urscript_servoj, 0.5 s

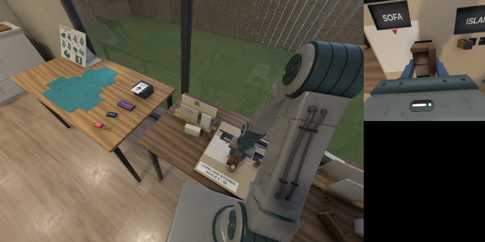R joints -1 31 -1 137 2 12 14, 400 0 71, 0 0 -100, -27 -96 0, 50. Torso joints 551. Base. Camera -4 173 777, 60 19 -78, 30 -95 0
servoj([-0.0148, 0.5414, -0.0168, 2.3846, 0.0365, 0.2143, 0.2366])
rq_move(140)
set_torso([0.551])
set_base([0.000, 0.000, 0.0000])

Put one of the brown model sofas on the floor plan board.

servoj([-0.0067, 0.6337, -0.0099, 2.3729, 0.0389, 0.1329, 0.2322])
rq_move(169)
set_base([0.000, 0.000, 0.0001])
